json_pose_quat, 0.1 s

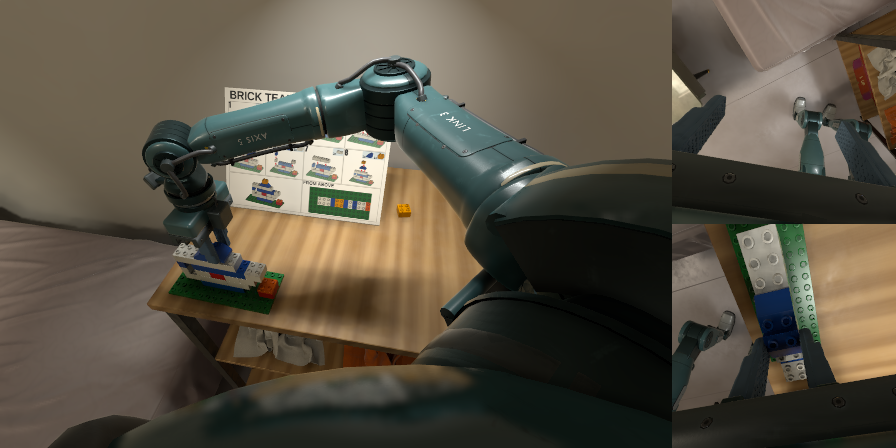R 492 -93 127, 0 1 -100, 62 -78 -1, 31. L 452 363 297, 0 0 -100, 0 -100 0, 110. Base. Head -39 46. Camera 92 -51 546, 54 -44 -72, -63 -78 0
{"right": {"position": [0.492, -0.093, 0.127], "rotation": [0.006, -0.944, -0.329, 0.000], "gripper": 0.031}, "left": {"position": [0.452, 0.363, 0.297], "rotation": [0.000, 1.000, 0.000, 0.000], "gripper": 0.110}, "base": [0.000, 0.000, 0.000], "head": [-0.680, 0.805]}

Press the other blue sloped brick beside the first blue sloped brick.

{"right": {"position": [0.492, -0.093, 0.123], "gripper": 0.000}, "head": [-0.678, 0.805]}
